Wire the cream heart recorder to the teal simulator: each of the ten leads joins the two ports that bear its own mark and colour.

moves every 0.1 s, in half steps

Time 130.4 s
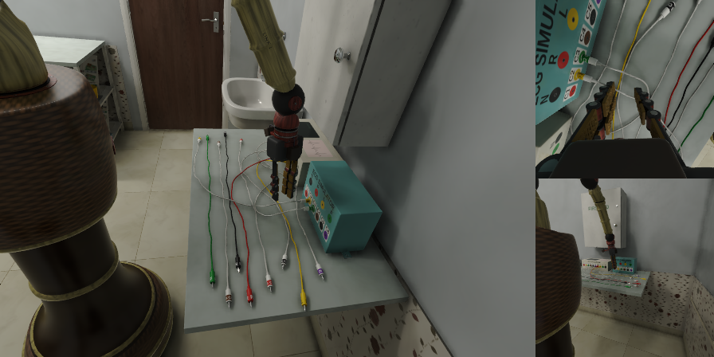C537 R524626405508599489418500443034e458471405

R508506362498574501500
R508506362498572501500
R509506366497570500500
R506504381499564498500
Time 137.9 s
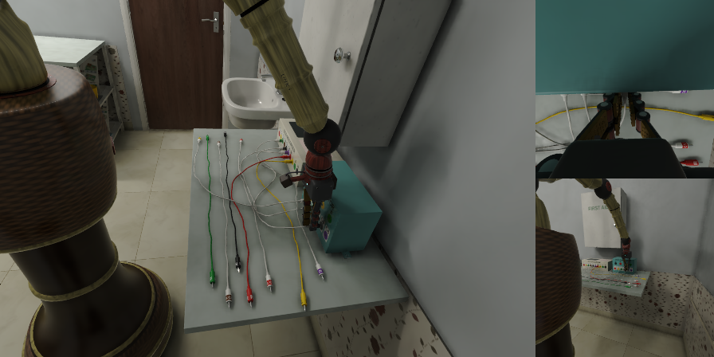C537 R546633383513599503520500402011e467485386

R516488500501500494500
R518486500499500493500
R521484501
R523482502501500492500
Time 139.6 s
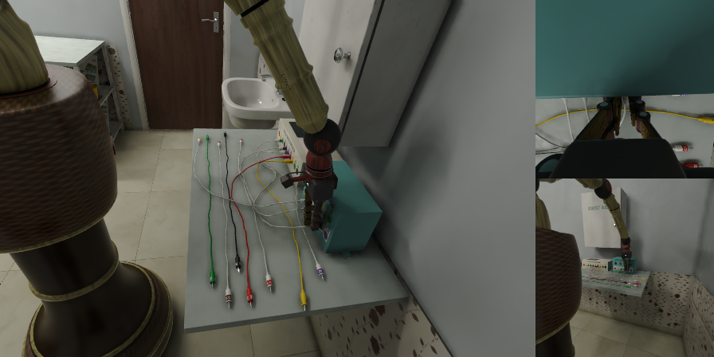C537 R547633383515599503520500402012e467485386

hold
hold
hold
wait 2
R490474498
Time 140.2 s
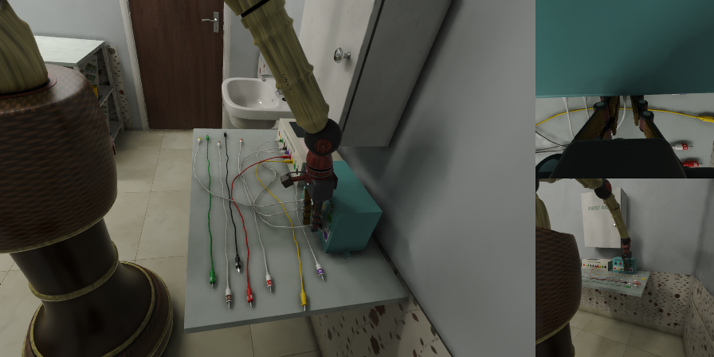C537 R546633383513599503520500402019e467485386

R482452494502508499515
R478448479503536497500
R471466464507566496500
R473484455509586495500
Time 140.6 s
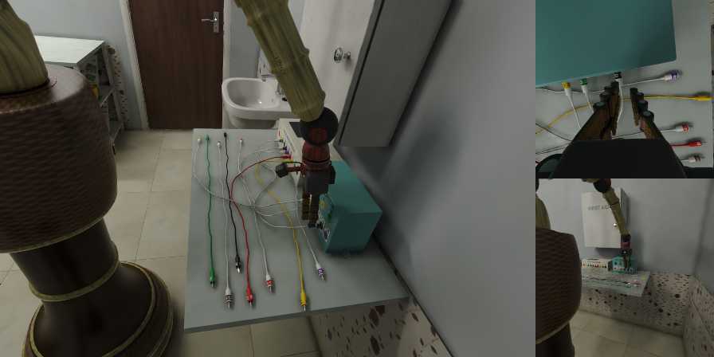C537 R542626380516599502498502400021e464477384

R476492452509592495500
R478498454509594495500
R481498454509594495500
R491500448509592495500
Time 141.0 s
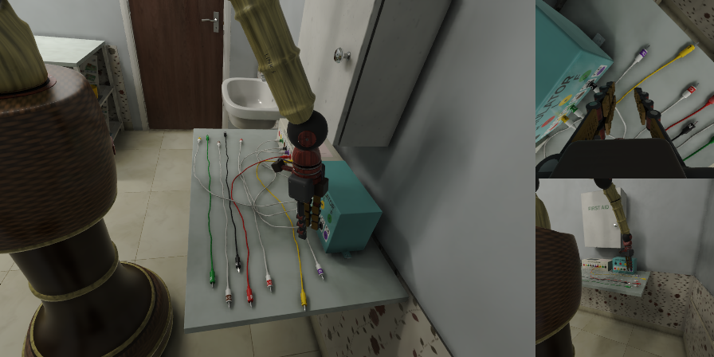C537 R538626370519598497438509422034e462474380

R507504442506588495500
R527510442506578495500
R538512446505566496500
R537508457505548496500
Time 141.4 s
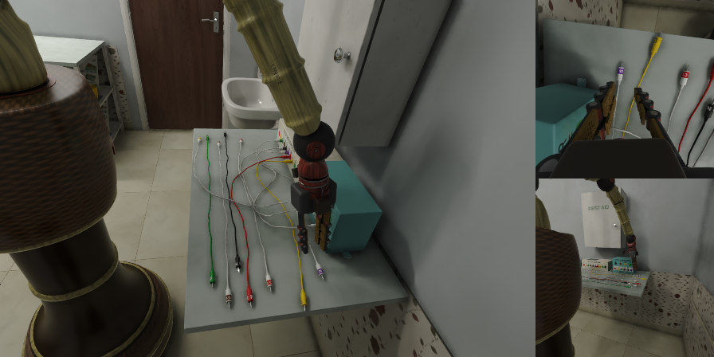C537 R543628358518598491407514466034e463479376

R527504470503530497500
R511500486502514499500
hold
R498494501499500498500
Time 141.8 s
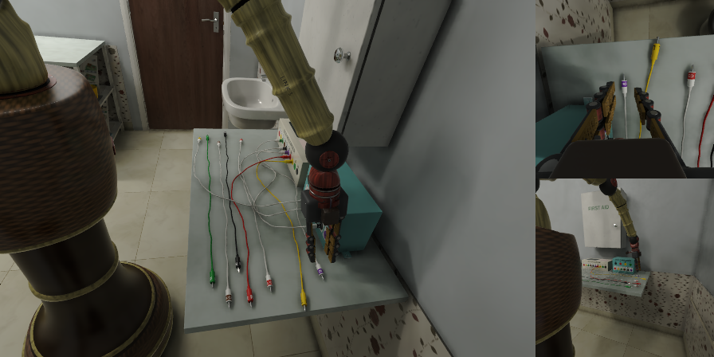C537 R547629354517598490403515480034e465483374

hold
hold
R501512504500500500485
R502528509
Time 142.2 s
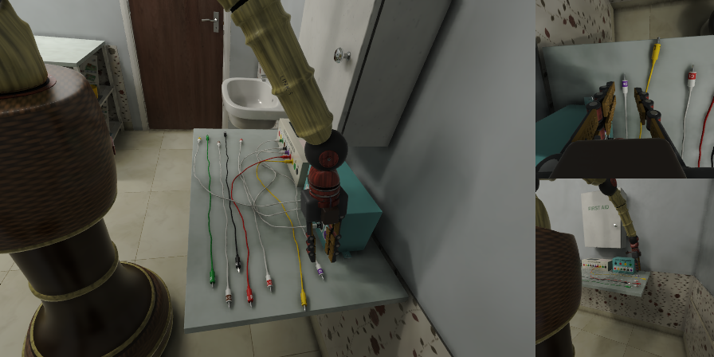C537 R547630355518598490403516480034e465484374

R503544513
R504544512
R503540510
R501532504
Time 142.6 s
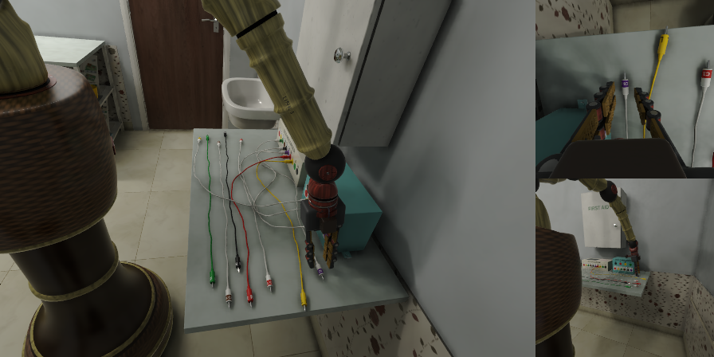C537 R548638356517598490403515480034e467492375

R500522503
R498514501
R500506503
R501504502499500498477
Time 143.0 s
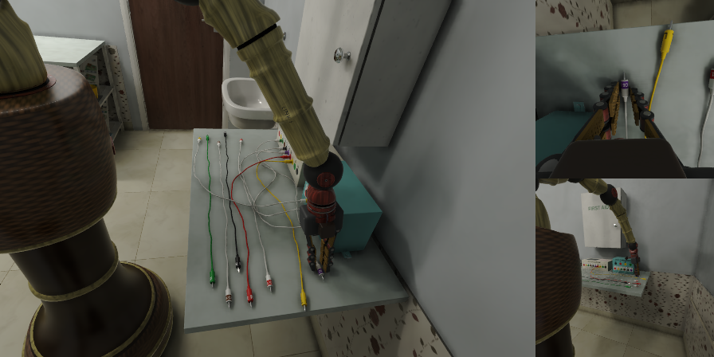C537 R549643357518598490403515480019e468496375

hold
hold
hold
hold
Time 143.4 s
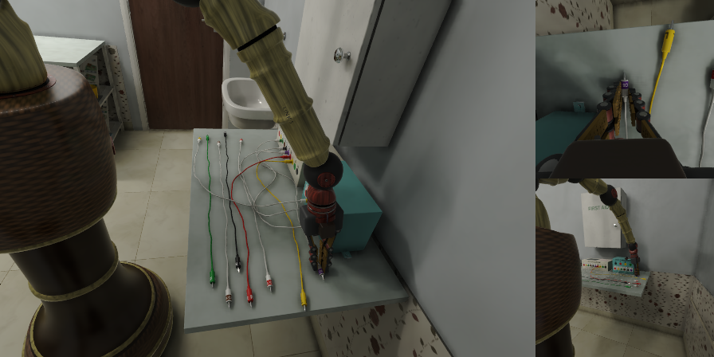C537 R549643357518598489403515479011e468496376

hold
hold
hold
R484476503
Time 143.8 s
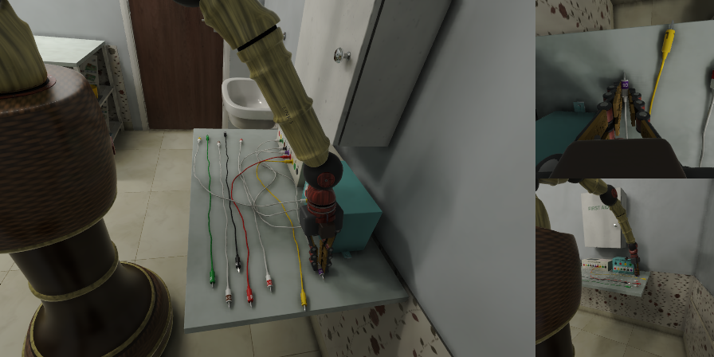C537 R549643357518598489403515479011e468496376

R469454507500494500500
R460434514498468501500
R458434521495442504500
R469452528492420506500
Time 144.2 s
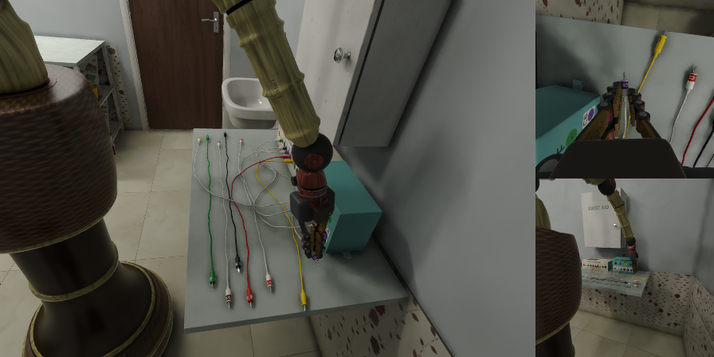C537 R543633359520598491409515461011e464483376

R481470531491408508500
R488484533491404508500
R491484530491404505500
R488482530491404505500
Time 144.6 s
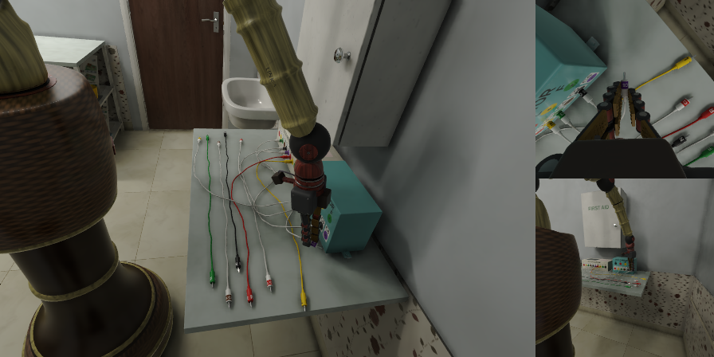C537 R540629366519598498451507413011e463478377

R486482530491406505500
R489486527491416505500
R493494523494430505500
R505508519495450504500
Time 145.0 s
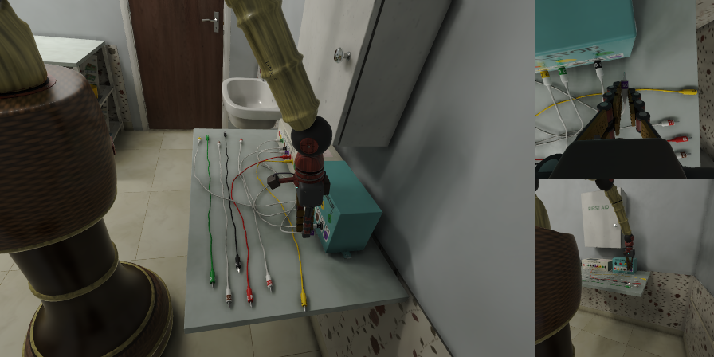C537 R538627371515599502511501401011e463476379

R515522516497468503500
R520526512498484501500
R518524506
R510512502
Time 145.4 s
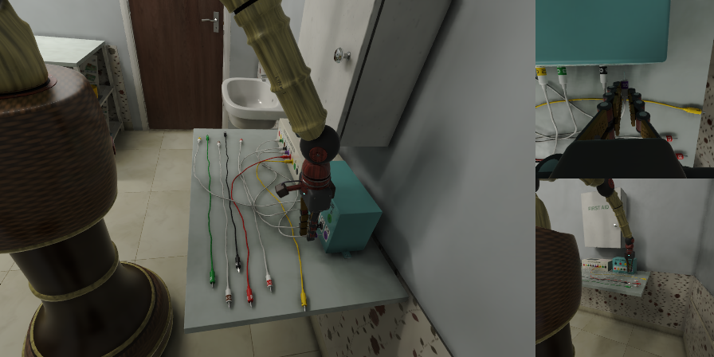C537 R542633373513599503522500402011e466483380

R501500502500500497500
hold
hold
R497498500
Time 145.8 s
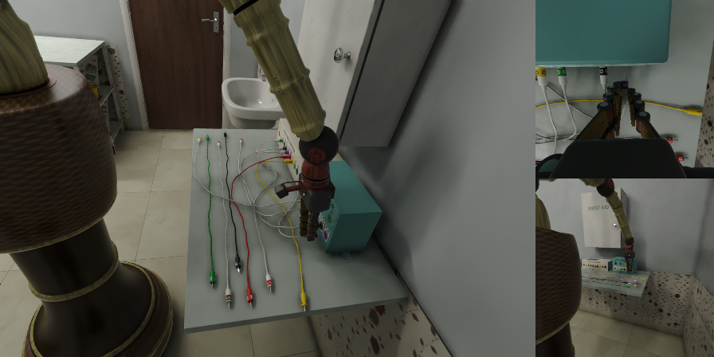C537 R543633374514599503522500402011e466484380

hold
hold
R499496498
R497496500
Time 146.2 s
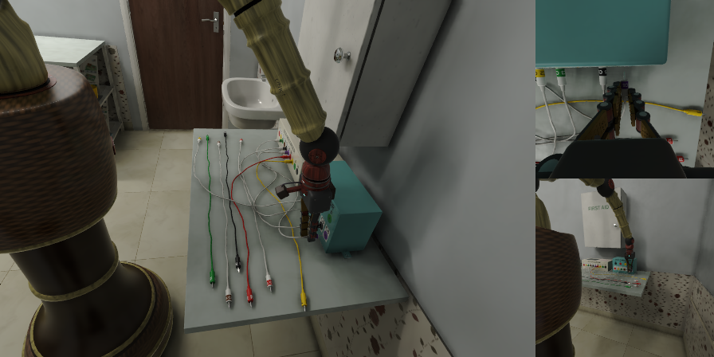C537 R543633373514599503522500402011e466484380

hold
hold
R500496500
R504496502
R508496504500498500500
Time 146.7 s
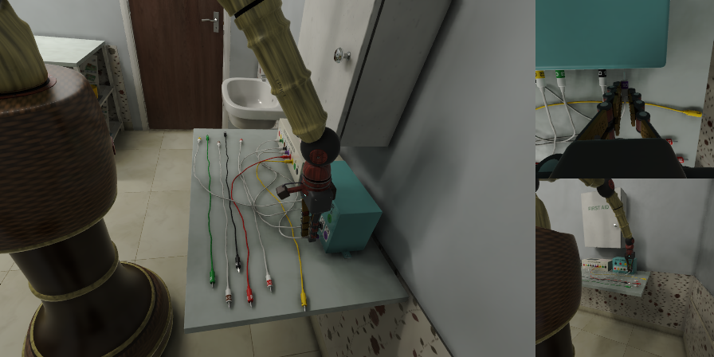C537 R544634373514599503522500402011e466485380

R508496504
R510496502
R510494502
R508494504
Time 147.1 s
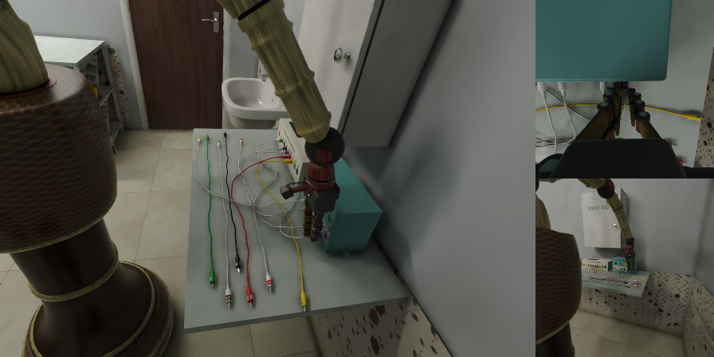C537 R546633374513599503523500403011e467486380

R513494503
R511494501
R514494501500500497500
R514492501499500496500
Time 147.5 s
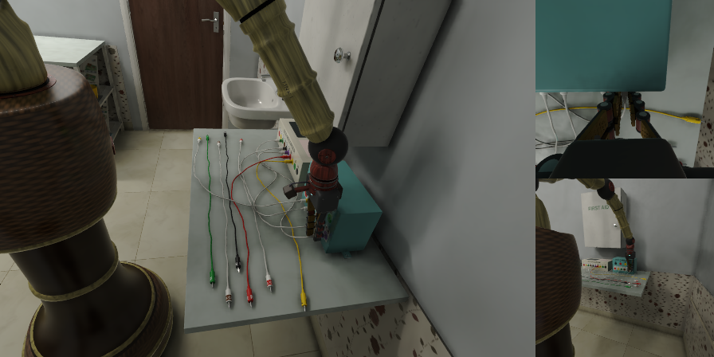C537 R547633374513599503523500403011e467487380

R514490501
R518488500499502496500
R521486501499502493500
R521484501
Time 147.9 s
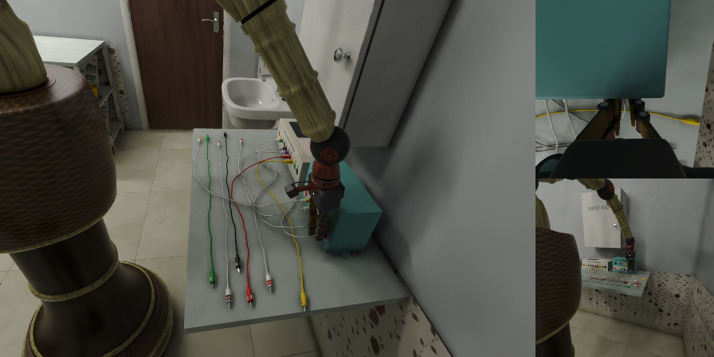C537 R549633374514599503522500402011e468488381

R514486499
hold
hold
R503492500500500497500
R494498499500500500500
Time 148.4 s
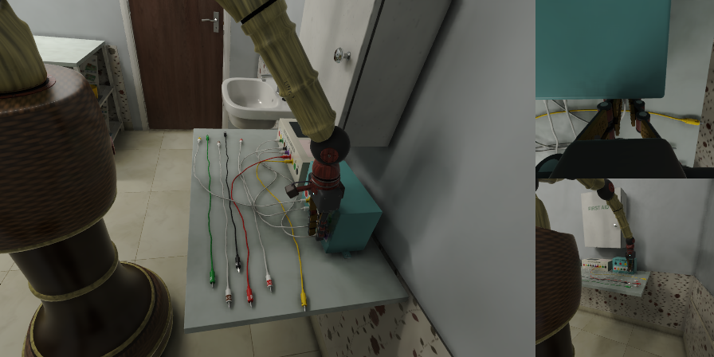C537 R549633374513599503522500402011e468488381

R493500501
hold
hold
hold
R493500501500500503510
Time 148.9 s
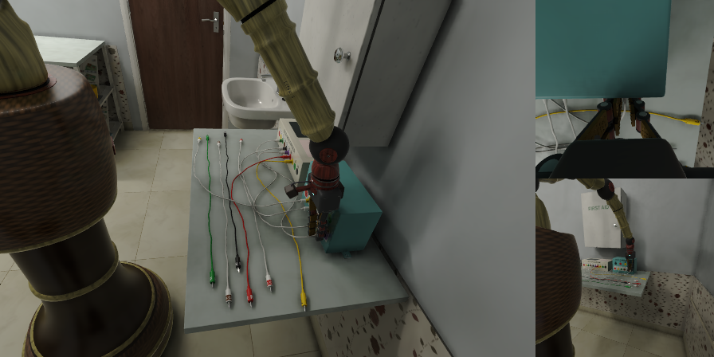C537 R549633374514599503522500402011e468487381

R493500501498500501508
hold
hold
R494498499
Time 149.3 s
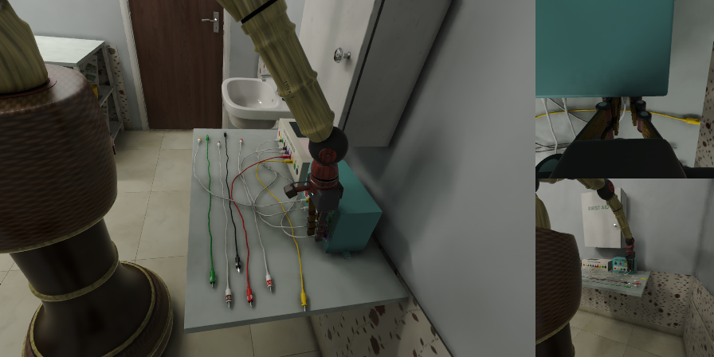C537 R548634374514599502522499402017e468487381

hold
R497494500
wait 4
R496494501
hold
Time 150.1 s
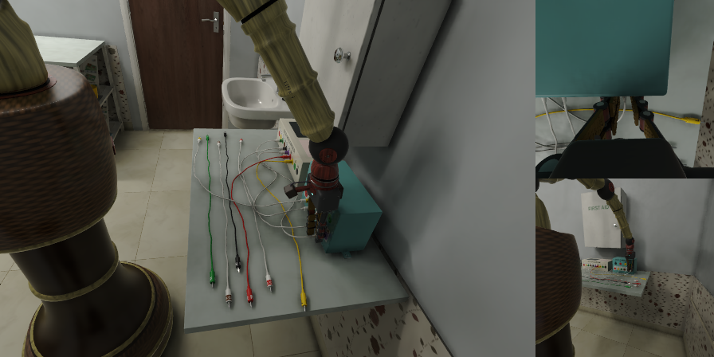C537 R548634374513599502522499402019e467487381

hold
hold
R490472498500502500500
R479450494500508500515
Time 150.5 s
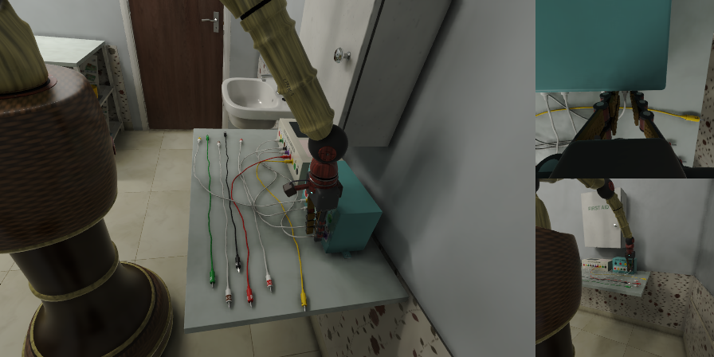C537 R547633374513599502522499402019e467486381

R463444473500536500500
R443462456501566502500
R436480441501588502500
R438492440500594500500
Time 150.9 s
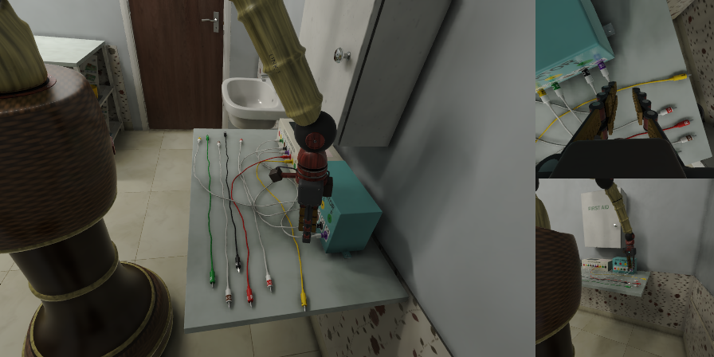C537 R538624367514599498483500401028e462475378

R438504440500596500500
R439508441500594500500
R438510442500594500500
R439510444498592501500
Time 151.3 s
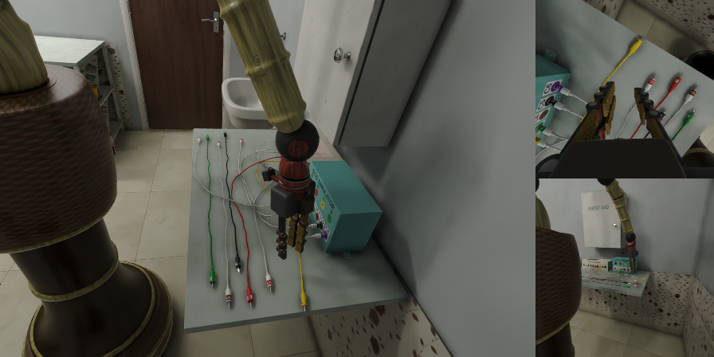C537 R525627353509599489421500438034e459472374

R444510450498582501500
R456506459500568500500
R468504470500550500500
R476502481500532500500
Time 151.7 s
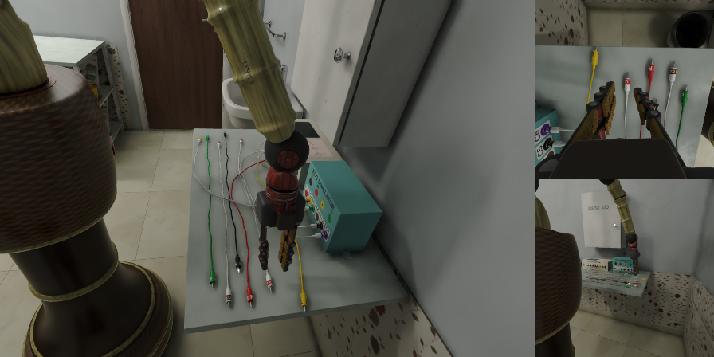C537 R517629345503599487403500477034e457473369

R487500490498516501500
hold
hold
R498496501500500500500
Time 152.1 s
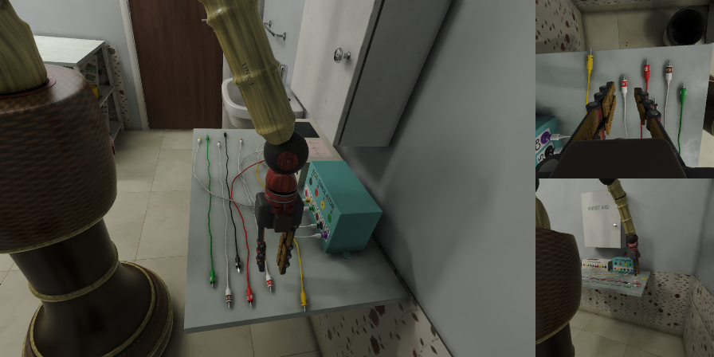C537 R516629345502599486402500481034e457473369

hold
hold
R498512504500500500485
R498528507
R496544511
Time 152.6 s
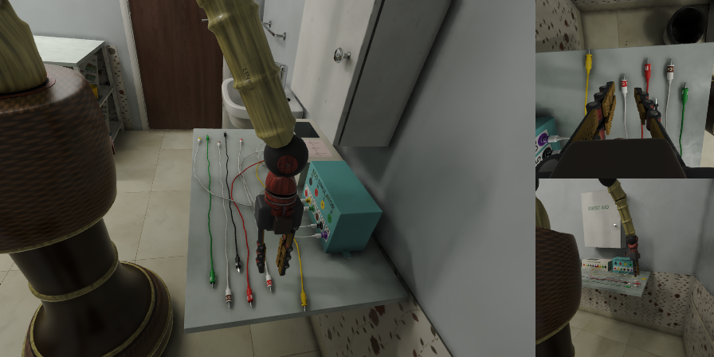C537 R516632345502599486402499482034e458476369

R500544510
R496540508
R497530503
R496520501
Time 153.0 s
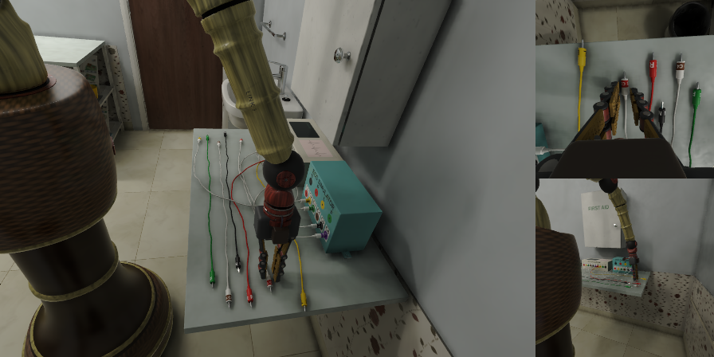C537 R516641347502599486402499482019e460483369

R497514500
R498506501
hold
hold
